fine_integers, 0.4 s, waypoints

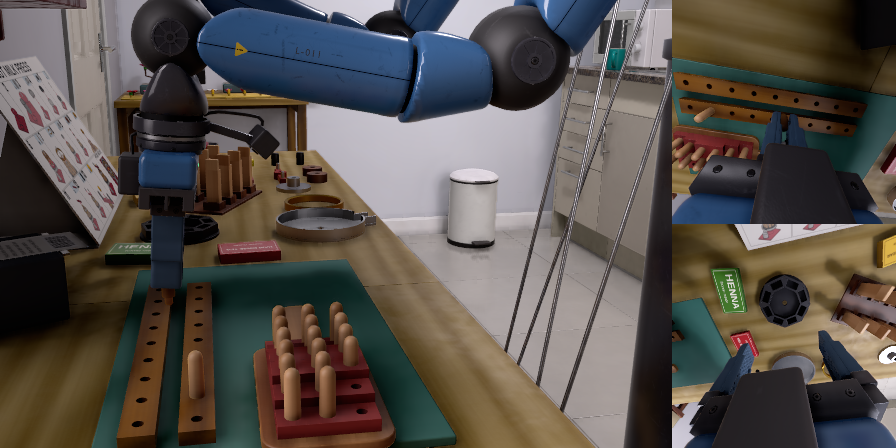R 583 -262 165, 0 0 -100, 0 -100 0, 94. L 608 176 87, 9 0 -100, -3 -100 0, 11. Base. Camera 569 869 316, -18 -95 -26, -98 18 0
58254,-26151,16546,-31408,3,21,9400,60760,17594,8686,-31381,431,-1395,1108,0,0,0

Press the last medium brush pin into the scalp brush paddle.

58223,-26105,16594,-31416,2,5,9400,50933,28494,11005,-31376,430,-1327,15,-9,5,2
